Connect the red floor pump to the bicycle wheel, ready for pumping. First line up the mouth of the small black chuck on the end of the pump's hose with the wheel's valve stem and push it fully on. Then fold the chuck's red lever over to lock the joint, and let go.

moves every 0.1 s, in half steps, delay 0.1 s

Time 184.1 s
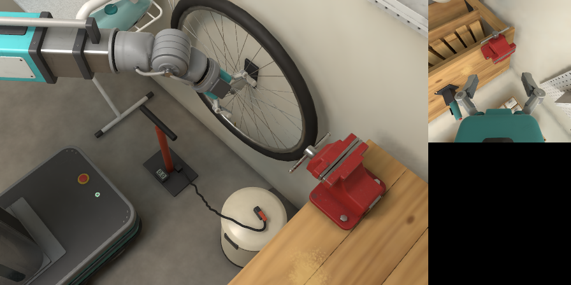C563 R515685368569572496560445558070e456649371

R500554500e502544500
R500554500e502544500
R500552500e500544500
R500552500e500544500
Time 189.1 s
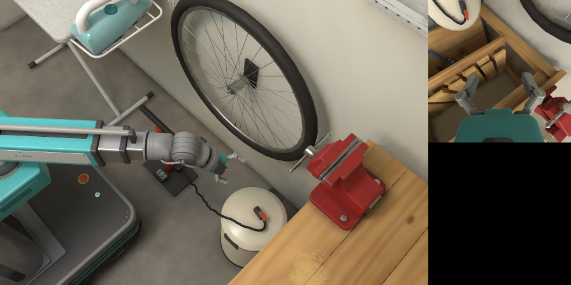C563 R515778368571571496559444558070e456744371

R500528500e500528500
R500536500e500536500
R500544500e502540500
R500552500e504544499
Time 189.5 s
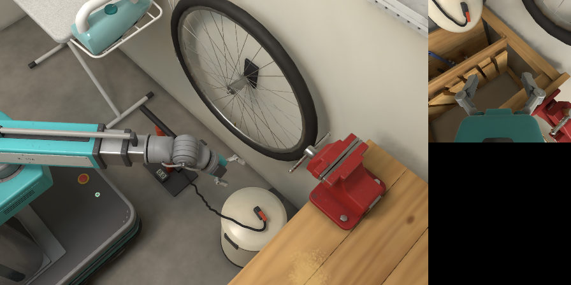C563 R515784368571571496559444558070e456749371

R500558500e506546499
R500556500e506544499
R500552500e502544500
R500554500e502544500
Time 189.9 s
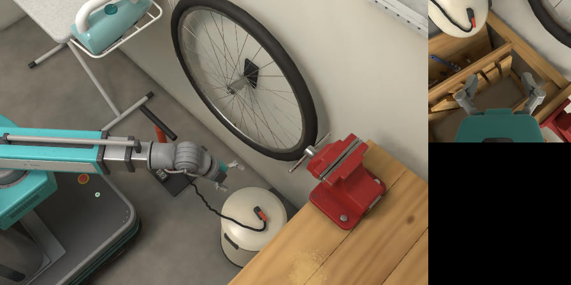C563 R515794368569572496560445558070e456759371

R500552500e502544500
R500552500e502544500
R500552500e500544500
R500552500e502544500
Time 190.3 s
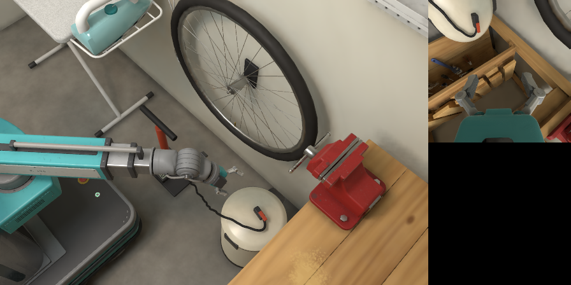C563 R515804368569572496560445558070e456769371

R500552500e500544500
R500552500e500544500
R500554500e502544500
R500554500e502544500
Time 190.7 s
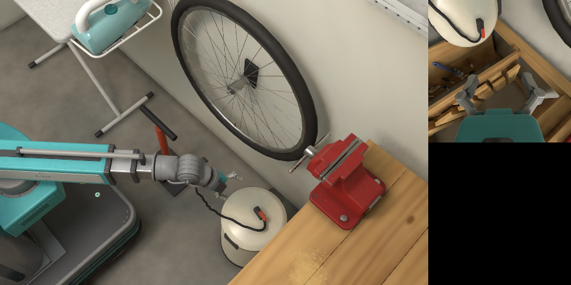C563 R515814368569572496560445558070e456779371

R500552500e500544500
R500552500e500544500
R500554500e502544500
R500552500e500544500
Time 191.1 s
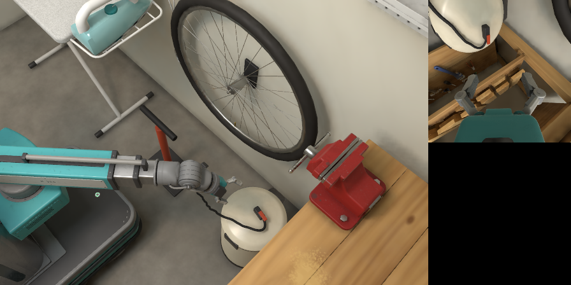C563 R515824368569572496560445558070e456789371

R500552500e500544500
R500552500e500544500
R500552500e500544500
R500548500e498544500
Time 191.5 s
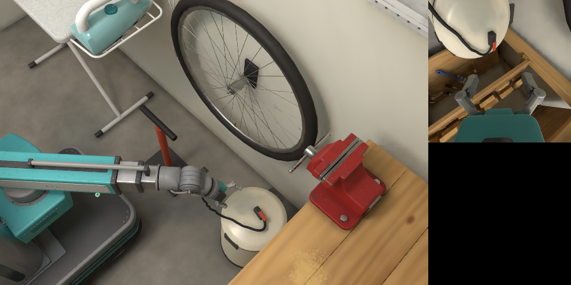C563 R515834368569572496560445558070e457799371

R500542500e496544499
R500532500e496536499
R500518500e498520500
R500506500e500506500
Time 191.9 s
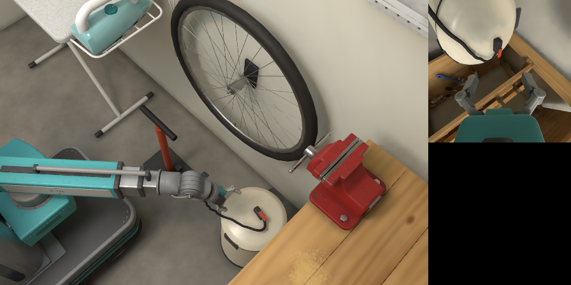C563 R515843368571571496559444558070e456809371

hold
hold
R506506499503500505474
R512514497505498511500
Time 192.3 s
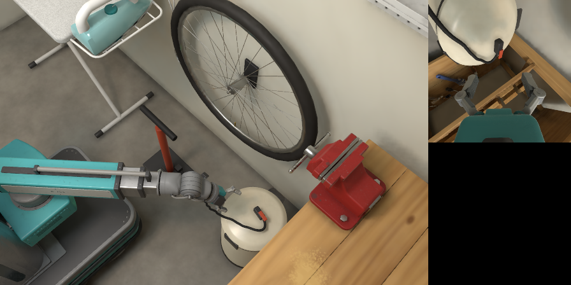C563 R515844368570571496559444558070e456809371

R521520495508498516500
R526524496510498522500
R530528495511496528500
R530528495514496532500
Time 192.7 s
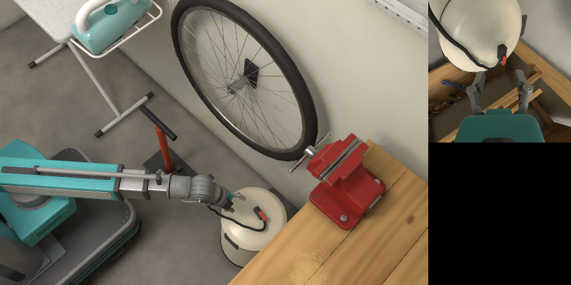C563 R520848367560580502566449556045e464809368

R530526495514496532500
R528522495514496532500
R528520495514496532500
R526516496514496532500
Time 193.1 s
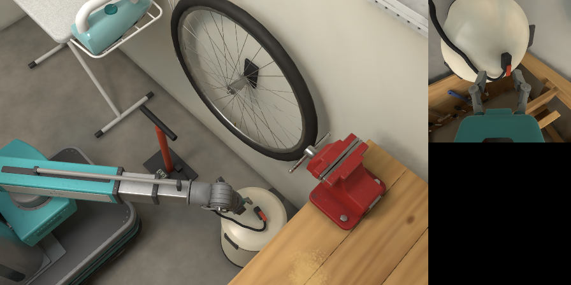C563 R526854366540591513575460553044e480809363

R526512496514496532500
R524508496514498532500
R524506496514498532500
R523502494514496532500
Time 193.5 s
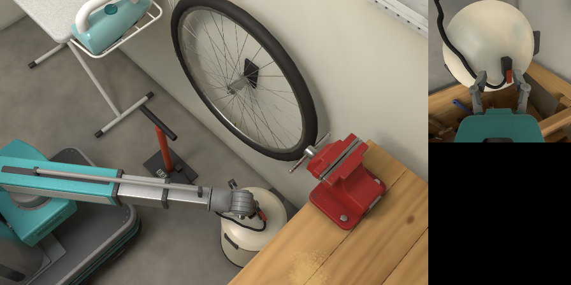C563 R531856366517596523581473551044e496809357

R523498494514496532500
R523492494514496532500
R525490494514496532500
R525486494514496532500
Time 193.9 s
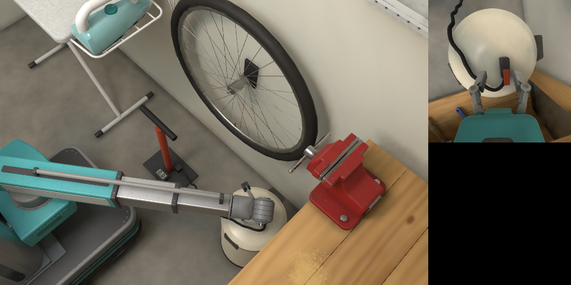C563 R536855364494594533585487552044e512809352

R521484493511496528500
R519484493510496524500
R515486494509498520500
R514490497508498515500
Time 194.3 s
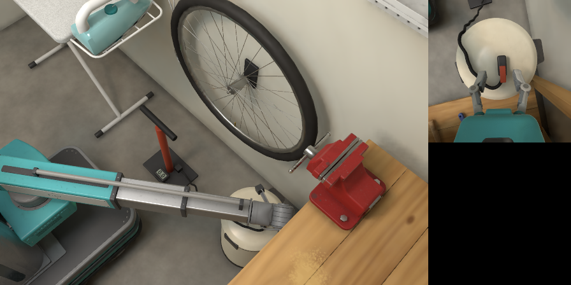C563 R541852363475588540584500554044e527809347

hold
R502498500500500502500
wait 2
R500500500
R500508500e500510500
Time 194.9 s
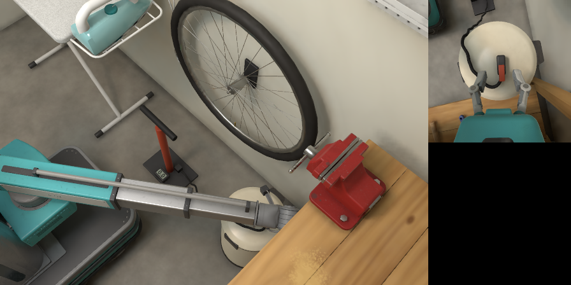C563 R542851363470586542584503554044e532809345

R500526500e500526500
R500542500e498540500
R500554500e499546502
R500556500e497546505
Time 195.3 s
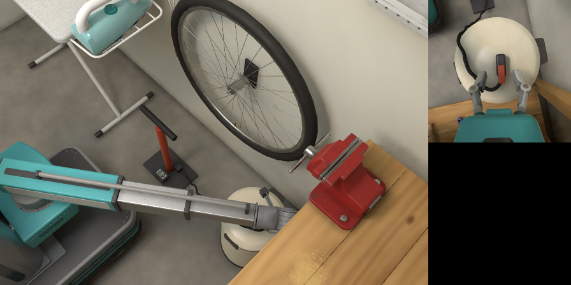C563 R542858362471586542584503554044e532814345

R500556500e499544502
R500548500e500544500
R500534500e503536495
hold
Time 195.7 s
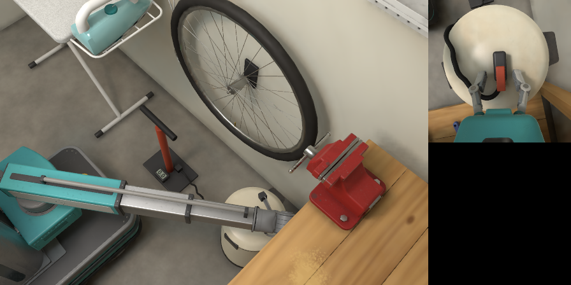C563 R542868363471586542584502554044e532824346

hold
hold
hold
hold
R500500500500500500460
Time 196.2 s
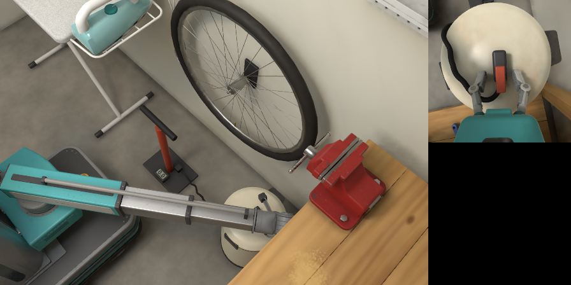C563 R542868362470586542584502554044e532827345

R500500500500500500460
R500500500500500500460
R500500500500500500462
hold
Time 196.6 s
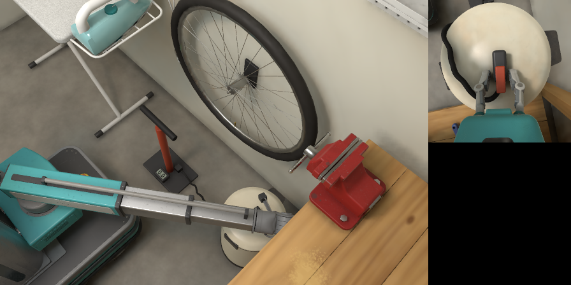C563 R542868363470586542584502554027e532827345

hold
hold
hold
hold
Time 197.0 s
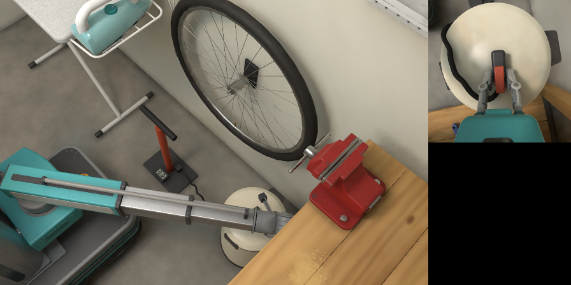C563 R542868363470586542584503554021e532827345

hold
R500496500
R500484500e500486500
R500468500e500468500
R500452500e501458498
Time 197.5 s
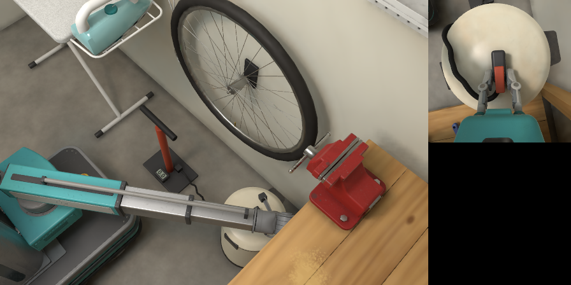C563 R542867363470586542584503554021e532825345

R500444500e503454495
R500442500e505454495
R500448500e504456499
R502458500e500458502
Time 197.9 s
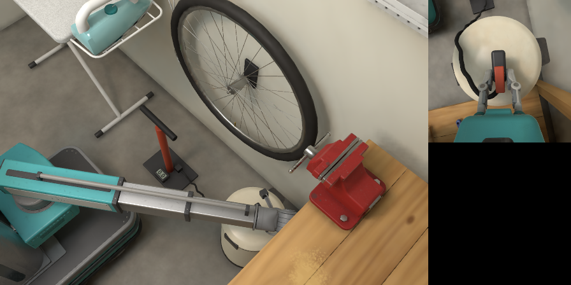C563 R542857363470585543584502554021e532816345

hold
hold
hold
hold
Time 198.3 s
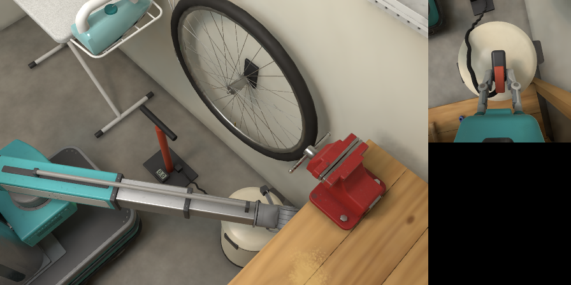C563 R542852363471586542584502554021e532810345

R495498514500504500500
R489498532500510500500
R480500552498518500500
R476500568498526500500
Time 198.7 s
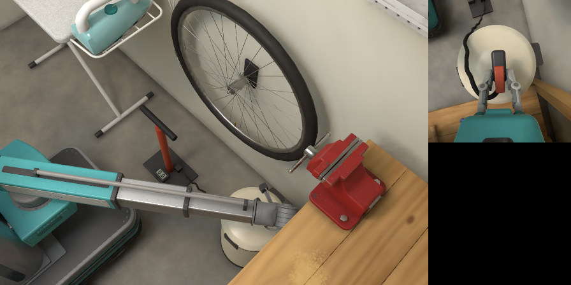C563 R541852366472586544586502551021e530810348

R471500583500530498500
R469500590500534498500
R467498593500536500500
R467498591500536500500
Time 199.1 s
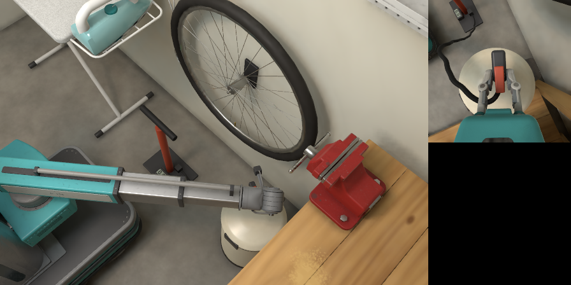C563 R535852383482586547595502531021e519810361

R468500588500534498500
R470500586501536498500
R469500584501536498500
R469500582500536498500
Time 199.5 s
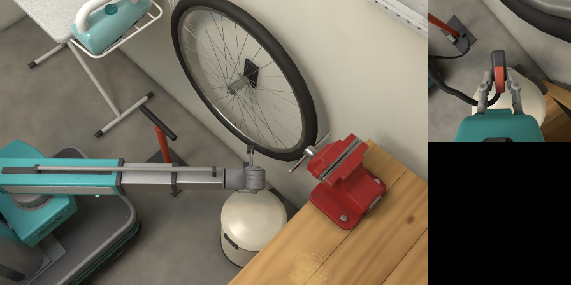C563 R528852402496587550600502505021e505810377

R468498580500536498500
R468498578500536498500
R467498576500534498500
R467500574500534498500
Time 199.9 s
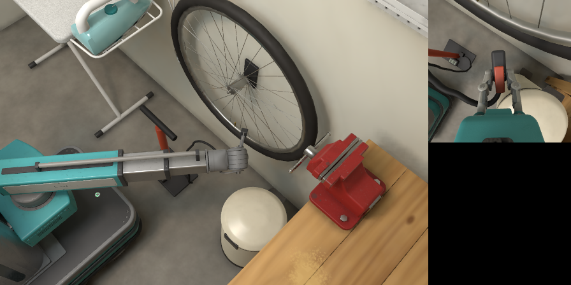C563 R521853419510587548598501479021e492810392

R466498570501536498500
R467498568501536498500
R470500561500532498500
R472500552500526500500
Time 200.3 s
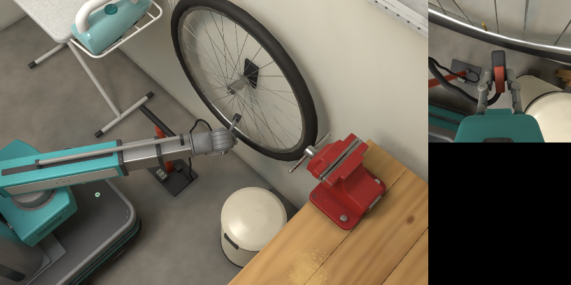C563 R514853435523587544589500455021e479810407

R477500541502520500500
R484498529500516498500
R492498516500510498500
hold
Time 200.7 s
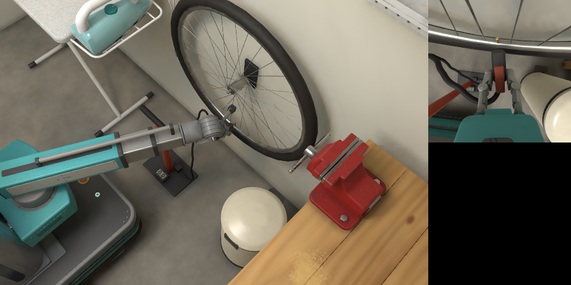C563 R509853444530587539581499441021e471810417

hold
hold
R505500503
R508500508
R514500515500502498500
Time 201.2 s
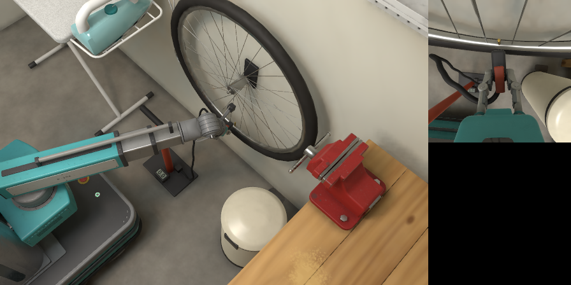C563 R509852445530587539580499439021e471810418

R517500518
R517500520501502498500
R517500518
R512500516
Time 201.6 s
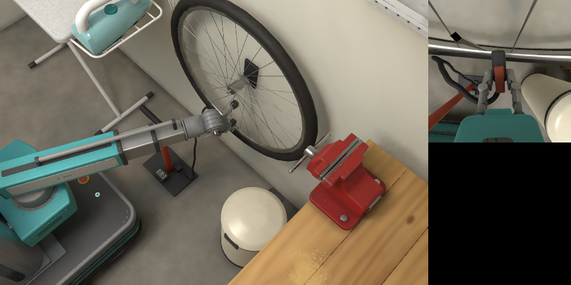C563 R512853448532587538579499439021e474810421

R509498512
R504498507
hold
hold
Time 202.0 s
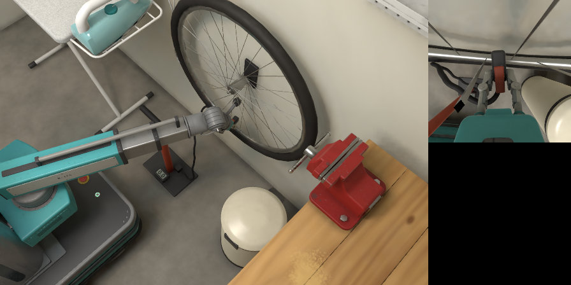C563 R514853451532586539579498439021e476810423

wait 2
R500500500
R500508500e500508500
R500518500e500518500
R500522500e500522500
R500514500e500514500
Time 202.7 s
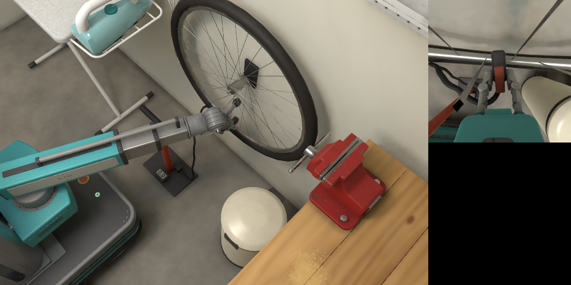C563 R514854451532587539579499439021e476812423

hold
hold
R500506500497500503510
hold
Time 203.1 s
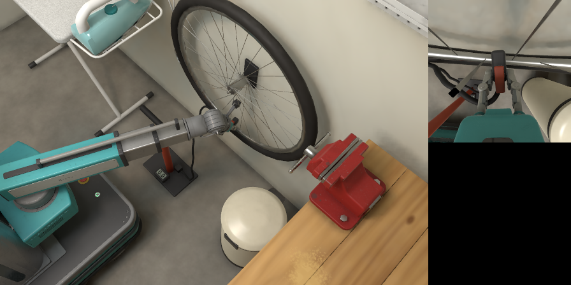C563 R514855451533586540579499439021e475814423

hold
hold
hold
R500498498502500500500
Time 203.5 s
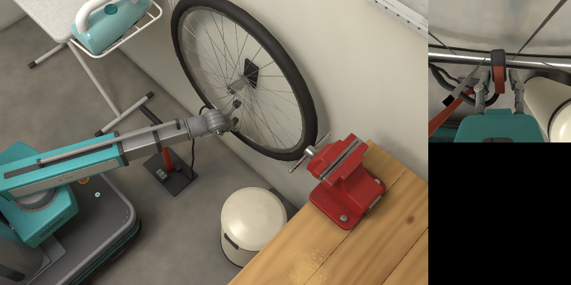C563 R514856451532586539579499439031e476814423

R500494498503500497500
R497492497507500494500
R496490493509500494500
R494488491511500493500
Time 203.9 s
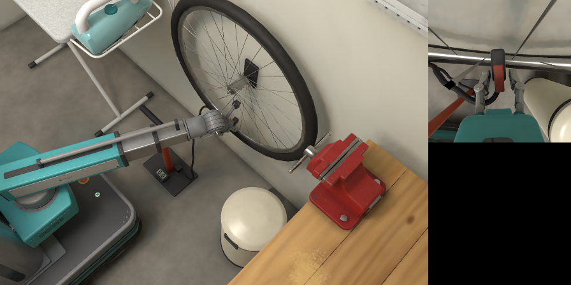C563 R514855451533585541579499439031e474814422

R493486489513500493500
R493486487511500493500
R491490488509500496500
R491492490505500497500
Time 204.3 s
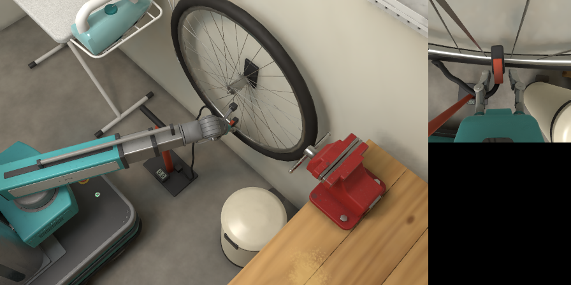C563 R513853448537579548579500439031e471814417

R494496491
R495498495502500500500
R497498497
hold
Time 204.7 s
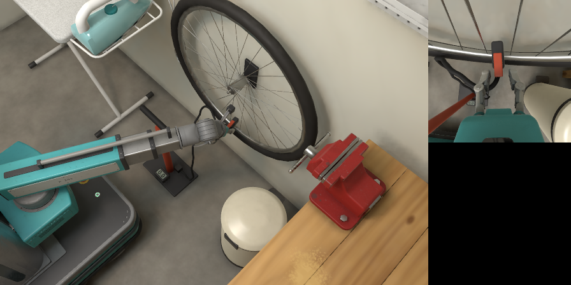C563 R511852447539577550579500439031e469814415

hold
R500498502500498498500
R500498502501498498481
hold
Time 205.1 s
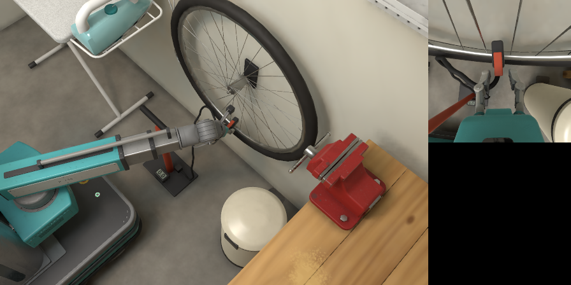C563 R511852447539577551579500439031e469814414

hold
hold
hold
R500500500
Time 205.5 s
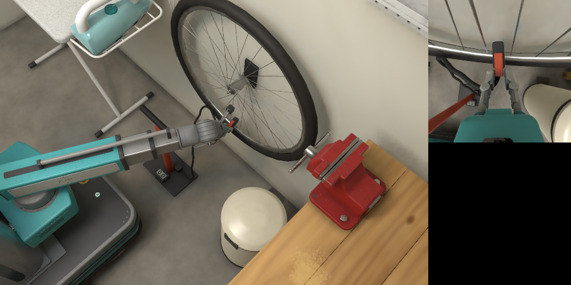C563 R511851447539577551580500439014e468814414

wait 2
R500496500501500498500
R500492500505500497500
R502490501507500494500
R503486503509500494500
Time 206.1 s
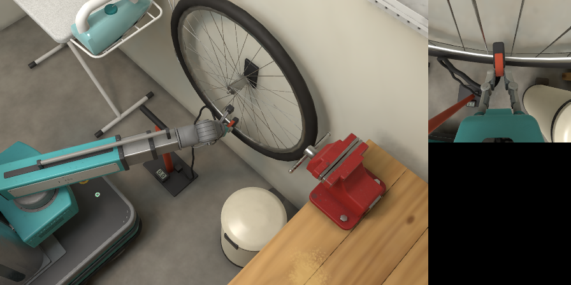C563 R511851447540575552580500439014e468814414

R503484505511500493500
R506484507511500493500
R508484508508500492500
R509484510508500492500
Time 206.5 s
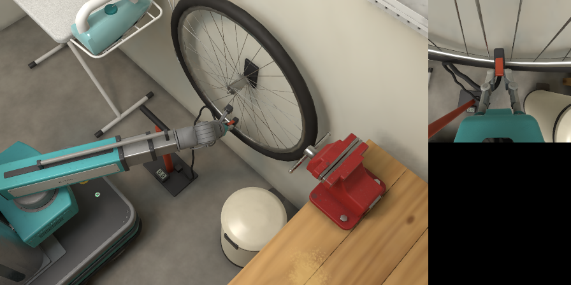C563 R512848448543569557580501439014e467814412

R507486513509500494500
R509488512507500496500
R509490512505500497500
R509492510503500497500
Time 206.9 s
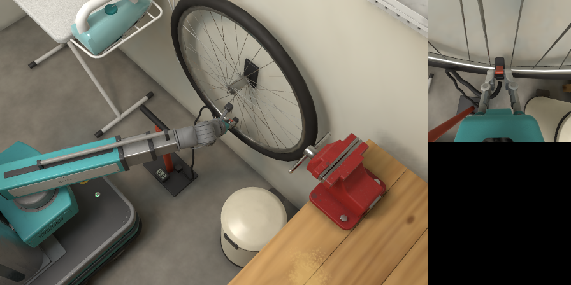C563 R514845450546564561580500439014e467814413

R507494511
R506496509502500500500
hold
hold
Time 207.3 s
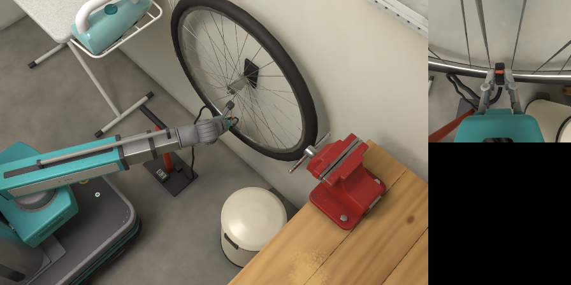C563 R515844452547563562580500440014e468814414

hold
R502500501501502498514
hold
R502500501500500500500
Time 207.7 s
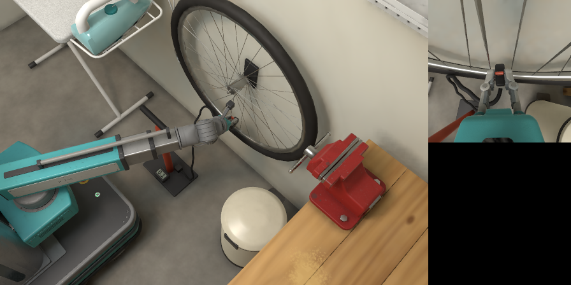C563 R515844452548562562579500439017e468814414

hold
hold
hold
R494498493
R486498485
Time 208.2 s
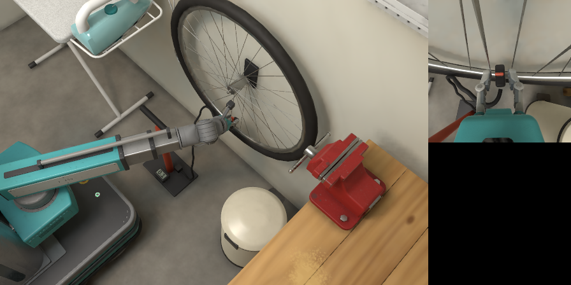C563 R515844452548562562579500439028e469814414

R477498473500500500540
R468500463500500500540
R458500455500500500540
R452500448500500500537
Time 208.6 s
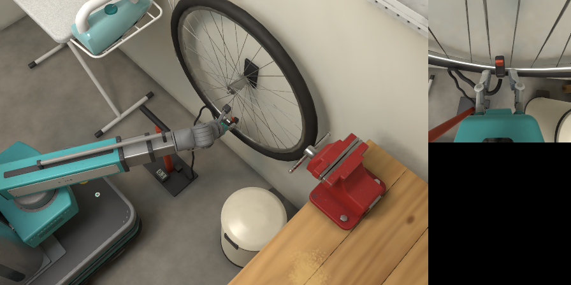C563 R511844447548562562579500439033e464814410

R452500446
R457500453
R466500461
R472500472
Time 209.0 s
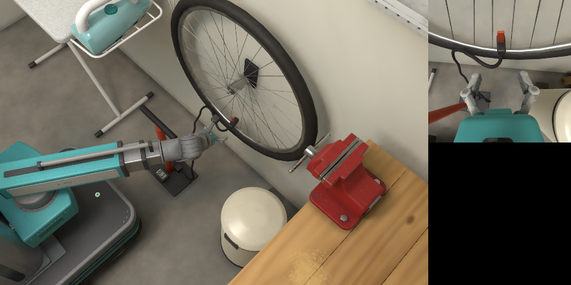C563 R501844436548562562579500439065e454814400

R483500482
R494500491
hold
hold
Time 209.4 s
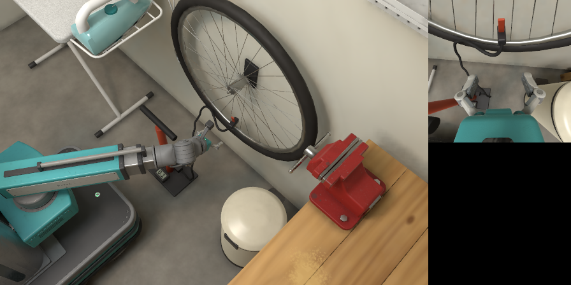C563 R497844432548562562579500439070e450814396

hold
hold
hold
hold
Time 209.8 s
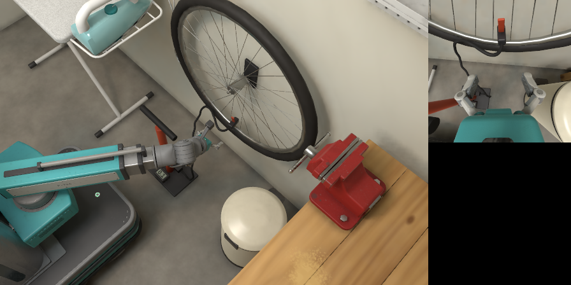C563 R497844432548562562579500439070e450814396

hold
hold
hold
hold
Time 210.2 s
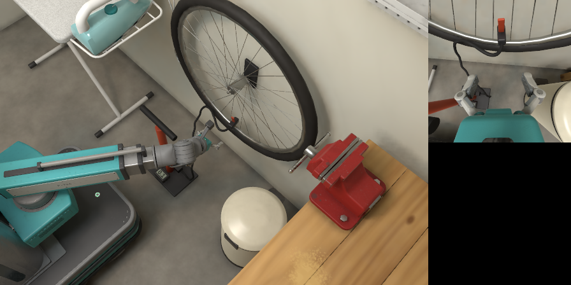C563 R497844432548562562579500439070e450814396

done
